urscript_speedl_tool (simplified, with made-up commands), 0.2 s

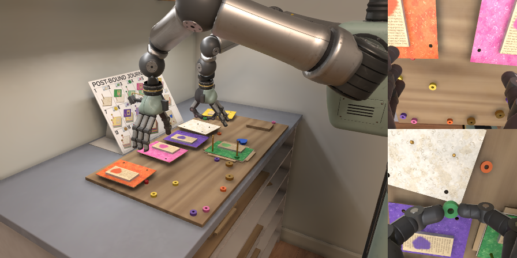R 53 425 1181, 1 99 15, 96 3 -29, 14, tips 0 -18 128, 23 91 139, 0 13 131, -23 91 138. L -122 382 886, 0 100 0, 54 0 84, 123, tips 0 71 145, 23 -69 147, 0 -69 147, -23 -69 147. Base. Camera 1373, 0 37 93, 100 -1 0

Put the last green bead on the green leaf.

right: speedl(in_tool([-0.083, 0.043, -0.027, -0.06, 0.04, 0.72]), a=5)
right: rq_move(255)
right: set_thumb([0.000, 0.000, 0.000])
right: set_index([0.000, 0.000, 0.000])
right: set_middle([0.000, 0.000, 0.000])
right: set_ring([0.000, 0.000, 0.000])
left: speedl(in_tool([0.000, 0.000, 0.000, 0.00, 0.00, 0.00]), a=5)
left: rq_move(8)
left: set_thumb([0.000, 0.000, 0.000])
left: set_index([0.000, 0.000, 0.000])
left: set_middle([0.000, 0.000, 0.000])
left: set_ring([0.000, 0.000, 0.000])
set_base([0.000, 0.000, 0.00])
